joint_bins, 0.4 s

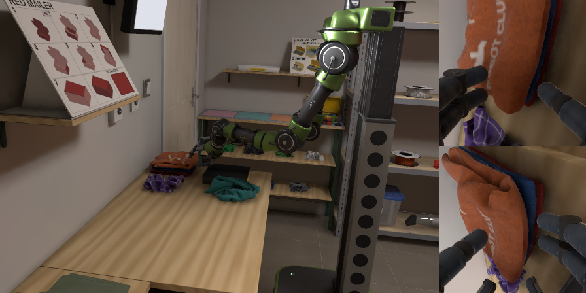R joints 4 2 83 101 -24 84, 673 -172 86, 70 32 -64, -64 -12 -76, 46, tips 0 -32 145, 12 31 146, -12 31 146. L joints -24 20 76 12 -79 17, 672 -53 86, 77 -27 -58, -63 -14 -76, 46, tips 0 32 145, 12 -31 147, -12 -31 147. Torso joints 655. Base. Camera 251 1793 678, 16 -95 -27, -98 -18 4

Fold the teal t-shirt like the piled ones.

129 114 153 86 127 173 94 128 128 128 128 128 128 128 128 128 126 114 154 129 114 134 94 128 128 128 128 128 128 128 128 128 128 128 128 128
